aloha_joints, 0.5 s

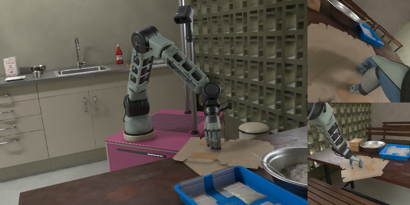R joints -47 32 27 104 108 -40 -75, 586 538 19, -2 8 -100, 95 31 1, 43, tips 13 16 104, 17 73 105, 4 70 105, -11 73 102, -24 74 91. Camera 1699 931 478, -83 -51 -22, -50 86 -8
[-0.823, 0.552, 0.464, 1.812, 1.889, -0.705, -1.301, 0.53, 0.013, 0.016, 0.104, 0.017, 0.073, 0.105, 0.004, 0.070, 0.105, -0.011, 0.073, 0.102, -0.024, 0.074, 0.091]

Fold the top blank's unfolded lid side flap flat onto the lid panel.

[-0.814, 0.490, 0.492, 1.808, 1.933, -0.747, -1.348, 0.92, 0.013, -0.005, 0.104, 0.017, 0.088, 0.105, 0.004, 0.086, 0.105, -0.011, 0.087, 0.102, -0.024, 0.086, 0.087]
